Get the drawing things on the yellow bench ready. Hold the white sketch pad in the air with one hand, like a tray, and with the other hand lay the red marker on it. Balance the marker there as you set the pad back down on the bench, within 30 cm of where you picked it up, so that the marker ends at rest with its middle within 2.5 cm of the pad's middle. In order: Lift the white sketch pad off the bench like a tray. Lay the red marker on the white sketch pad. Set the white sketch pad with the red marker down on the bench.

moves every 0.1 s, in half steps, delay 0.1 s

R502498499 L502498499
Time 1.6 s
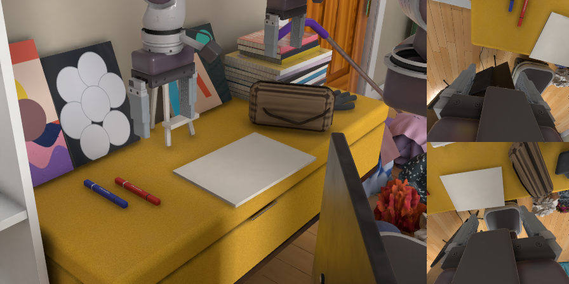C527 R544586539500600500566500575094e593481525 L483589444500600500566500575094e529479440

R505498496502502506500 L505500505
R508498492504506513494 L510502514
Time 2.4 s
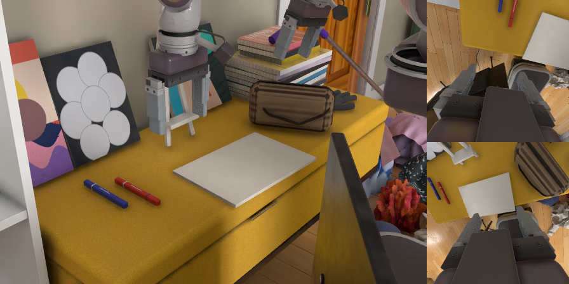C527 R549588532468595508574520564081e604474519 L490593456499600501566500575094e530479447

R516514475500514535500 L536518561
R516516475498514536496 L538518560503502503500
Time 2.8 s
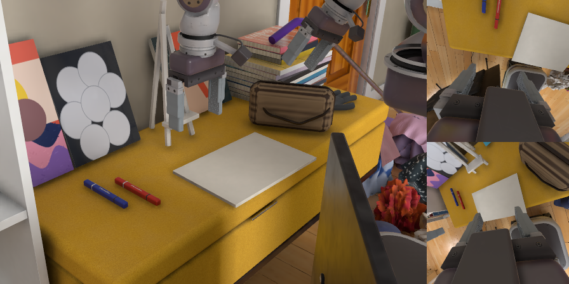C527 R552591527446584511573539556073e606478516 L497597468497600502567500574094e532480455

R514526477492510538500 L535518559502502501500
R514528477490508538496 L535518559
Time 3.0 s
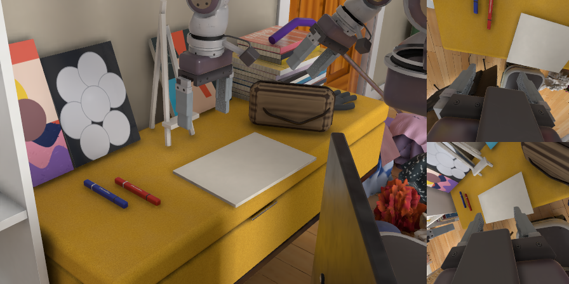C527 R554594525436576511569550552069e604482516 L500599475497600502567500574094e533481459

R514532477487504537500 L537518558503502503500
R514534477485500535497 L538518560
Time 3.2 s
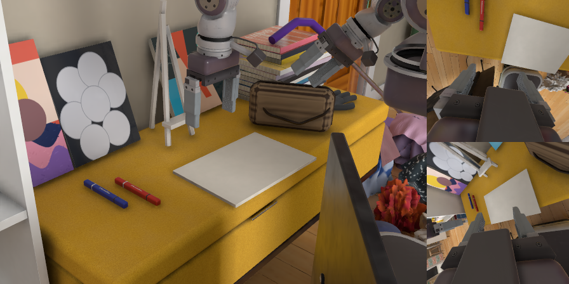C527 R555598522427568509563561548065e602489516 L504602481496600503568501573094e535483464

R512534478481500535500 L538518560
R512534478478498533497 L536518561504500501500
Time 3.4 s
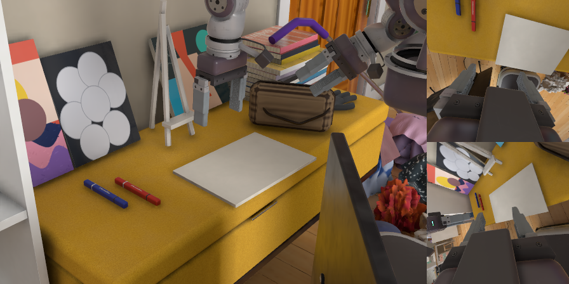C527 R556601520419559505555571544062e599498518 L508604487495600503568501573094e536484468

R511534480476498532500 L535518559504502501500
R510534483476498532497 L535518559502502501500
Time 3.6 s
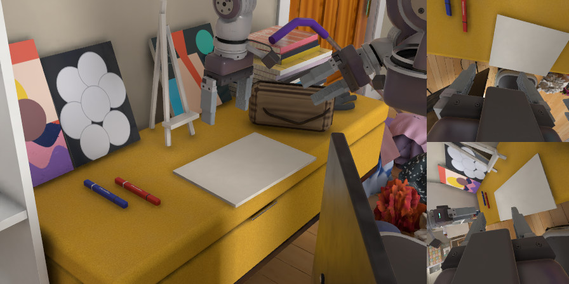C527 R558606518412547499544583535056e597508521 L512606495495600504569500573094e538486472

R508534485475500530500 L536518561502502501500
R509532487473500528500e493600527 L535518559e509510524
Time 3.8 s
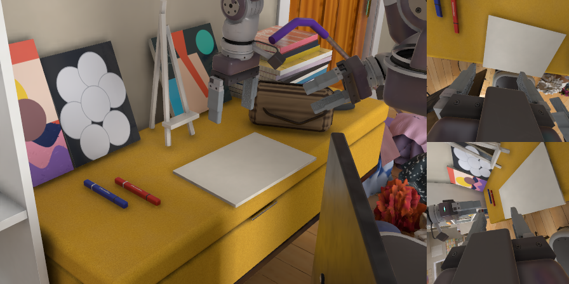C527 R558608516409540496537588530056e597518523 L515608500494600505569501573094e540487477

R509532487473500528500 L535518559502502501500
R509532489475502530495 L535518559503502503500
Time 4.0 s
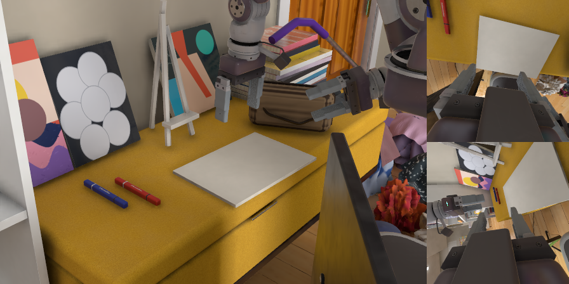C527 R559612515405530492528594520056e596529526 L518610506494600505569500572094e542490481

R509530489476502532500 L531516552
R510530491478500531500 L526512541
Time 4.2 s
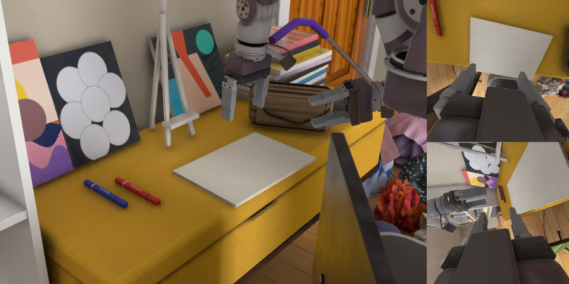C527 R560615514402519491517598511051e597539526 L521612511493600506569501572094e544491485

R508528492481500528500 L519510532
R507522494486500525500 L515508525
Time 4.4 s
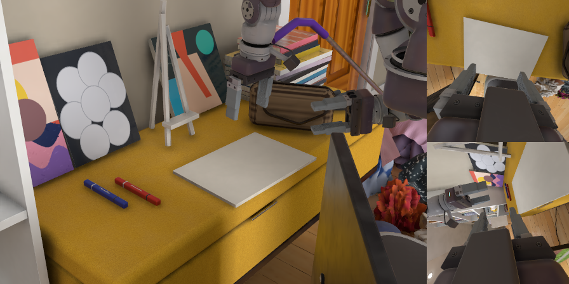C527 R561618513401507490507600504051e599549526 L523613515493600506569501572094e546493488

R505514495492500515500 L511504516502500501500
L506500507
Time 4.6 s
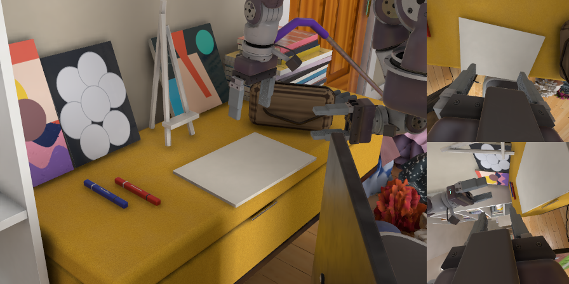C527 R561620513401500490500600500051e601554525 L525614517492599507569500572094e546494489

hold
R500498500500500500500
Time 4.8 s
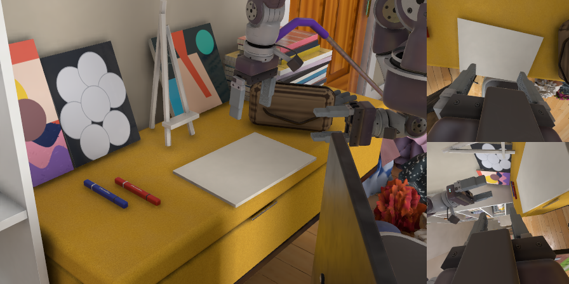C527 R561620513400500490500600500051e601555525 L525614517492599507569500572094e547494489

hold
hold
hold
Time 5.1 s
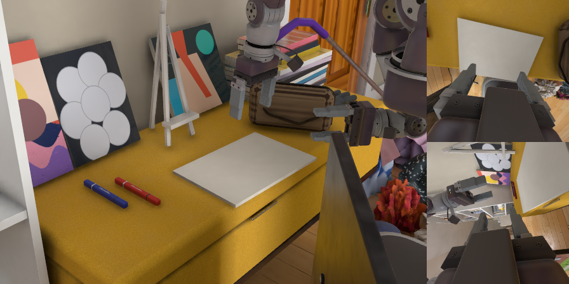C527 R561620513400500490500600500051e601555525 L525614517492599507569500572094e547494489

hold
R501498498 L501496498
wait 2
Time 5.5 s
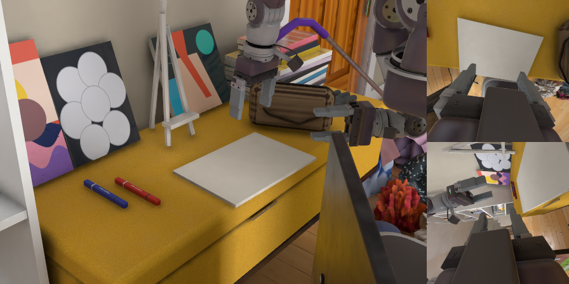C527 R561620513400500490500600500051e600555525 L525614517492599507569500572094e547493489

hold
R502500499 L500500500
R502508499 L500508500
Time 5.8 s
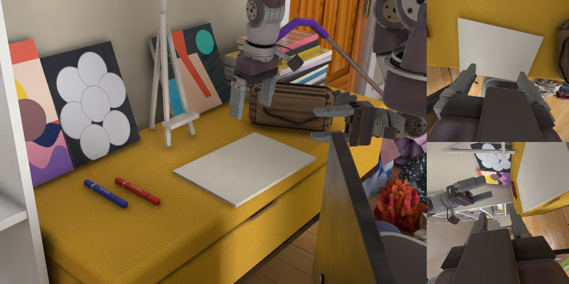C527 R561620513400500490500600500051e601555525 L525614517492599507569500572094e547494489

R502520499e501522498 L502520499e499522502
R500534500e499536498 L502536499e500538500
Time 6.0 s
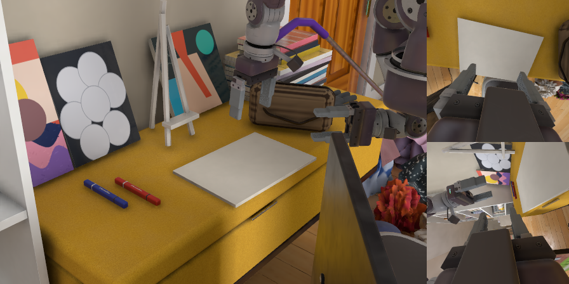C527 R561621513400500490500600500051e601557525 L525615517492599507569500572094e546495489

R502548499e499550498 L502548499e500550500
R500556500e501558498 L500554500e499556502
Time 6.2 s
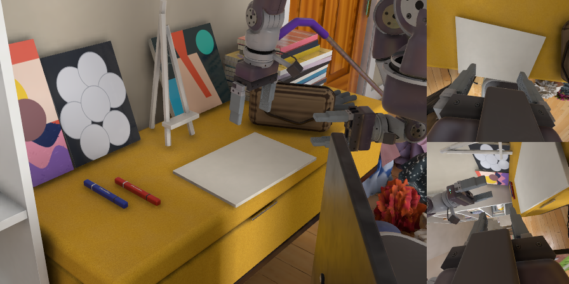C527 R561626513400500490500600500051e601562525 L525620517492599507569500572094e546501489

R500554500e501556498 L500552500e499554502
R500548500e499550498 L500548500e498550501
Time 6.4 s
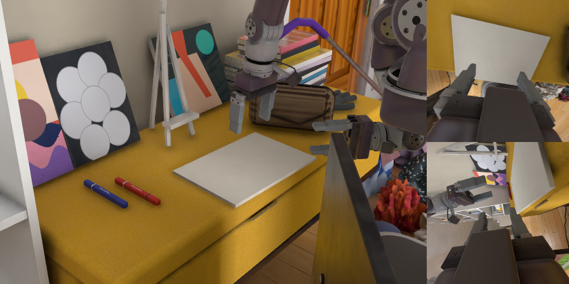C527 R561632513400500490500600500051e601568525 L525626517492599507569500572094e546507489

R502544499e499546498 L502544499e500546500
R502544499e499546498 L502544499e500546500
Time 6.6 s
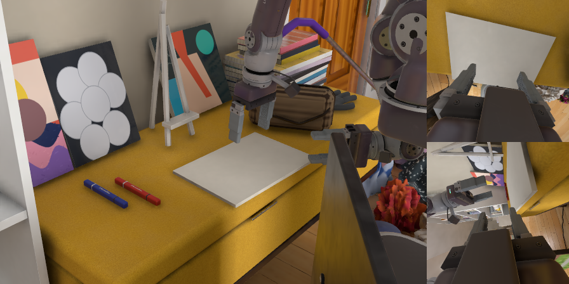C527 R561638513400500490500600500051e601573525 L525632517492599507569500572094e546511490

R502542499e499544498 L502542499e500546500
R500540500e498542499 L500540500e500542500
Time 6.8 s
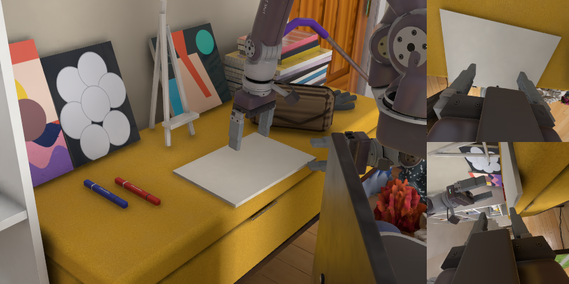C527 R561642513400500490500600500051e601578525 L525636517492599507569500572094e546516490

R500540500e498542499 L500538500e500542500
R502534499e498536499 L499534498e501538498
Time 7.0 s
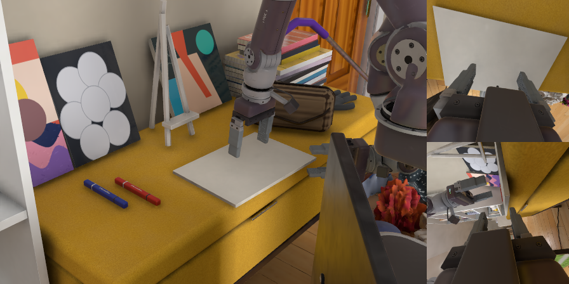C527 R561647513400500490500600500051e601582525 L525641517492599507569500572094e546521490

R502520499e498522499 L499520498e503526495
L502506499
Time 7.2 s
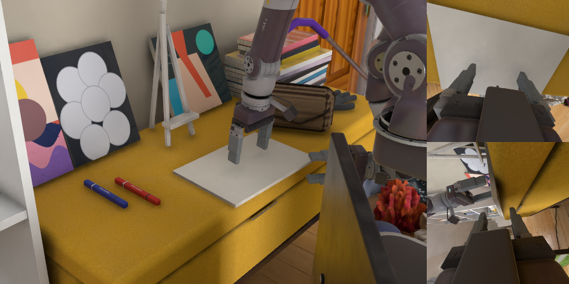C527 R561650513400500490500600500051e601585525 L525643517492599507569500572094e547523489

hold
hold
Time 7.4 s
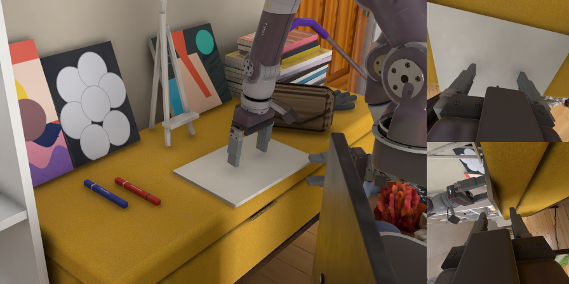C527 R561650513400500490500600500051e601585525 L525644517492599507569500572094e547524489

hold
hold
